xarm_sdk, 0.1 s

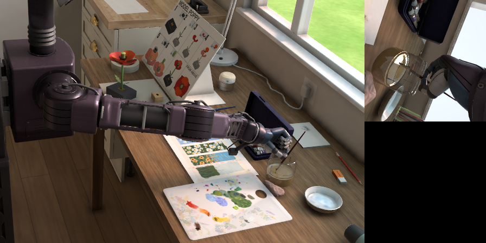R 732 -175 92, 57 -68 -47, 77 64 0, 0, tips 15 31 90, 16 44 91, 6 37 58, -8 35 51, -18 34 46. Base. Camera -155 -1288 992, 37 78 -51, 92 -37 10
arm.set_servo_cartesian([731.9, -174.8, 92.1, 179.7, 62.0, 129.7])
arm.set_gripper_position(0)
arm.move_thumb(15.1, 30.8, 90.4)
arm.move_index(16.4, 44.5, 91.2)
arm.move_middle(5.5, 36.6, 57.7)
arm.move_ring(-8.4, 34.6, 51.0)
arm.move_little(-18.1, 34.2, 45.9)
base.move(0.0, 0.0, 0.0)

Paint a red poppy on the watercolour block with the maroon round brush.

arm.set_servo_cartesian([725.6, -184.4, 92.3, 179.6, 62.0, 129.6])
arm.set_gripper_position(5)
arm.move_thumb(14.6, 32.8, 88.8)
arm.move_index(16.7, 41.9, 89.6)
arm.move_middle(5.5, 36.6, 58.4)
arm.move_ring(-8.4, 34.7, 51.0)
arm.move_little(-17.9, 34.2, 45.8)
base.move(0.0, -0.1, 0.0)
